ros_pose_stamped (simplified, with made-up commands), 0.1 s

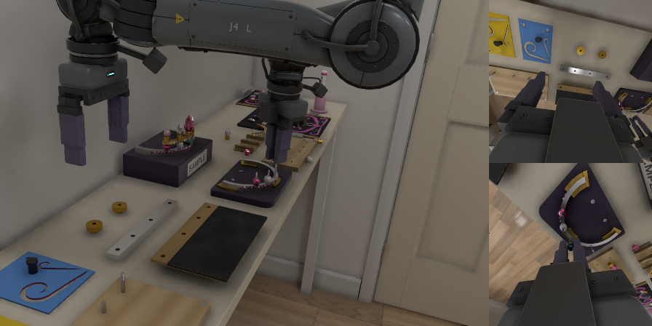R 233 -56 899, 1 0 -100, 86 -51 1, 14. L 426 269 991, 0 0 -100, 0 -100 0, 94. Base. Camera 29 817 1247, 27 -88 -38, -94 -33 8
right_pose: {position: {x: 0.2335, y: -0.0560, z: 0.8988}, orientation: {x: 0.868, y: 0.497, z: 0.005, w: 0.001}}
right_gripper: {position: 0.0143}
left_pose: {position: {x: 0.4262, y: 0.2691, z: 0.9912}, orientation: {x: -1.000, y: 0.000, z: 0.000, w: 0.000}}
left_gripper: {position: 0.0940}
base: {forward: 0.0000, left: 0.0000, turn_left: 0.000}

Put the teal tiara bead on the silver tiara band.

right_pose: {position: {x: 0.2320, y: -0.0559, z: 0.8961}, orientation: {x: 0.867, y: 0.499, z: 0.005, w: 0.000}}
right_gripper: {position: 0.0003}
